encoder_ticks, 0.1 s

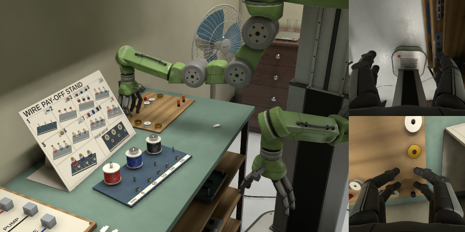R joints 70 22 47 34 47 -131 -29, 268 -703 47, 0 0 -100, 99 11 0, 29, tips 18 -22 147, 18 22 147, -18 22 147, -18 -22 147. L joints -28 -37 84 61 127 139 -115, 388 35 31, 0 0 -100, 0 -100 0, 126, tips 18 74 147, 18 -74 147, -18 -74 147, -18 74 147. Torso joints 638. Base. Camera 1205 430 748, -65 -61 -45, -67 74 -3
2841,2298,2588,2438,2588,563,1722,29,18,-22,147,18,22,147,-18,22,147,-18,-22,147,1732,1625,3005,2746,3493,3627,736,126,18,74,147,18,-74,147,-18,-74,147,-18,74,147,638,0,0,2048

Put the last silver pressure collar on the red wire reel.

2873,2409,2488,2395,2553,617,1655,29,18,-22,147,18,23,147,-18,22,147,-18,-22,147,1732,1625,3004,2746,3493,3627,737,126,18,74,147,18,-74,147,-18,-74,147,-18,74,147,638,0,0,2048
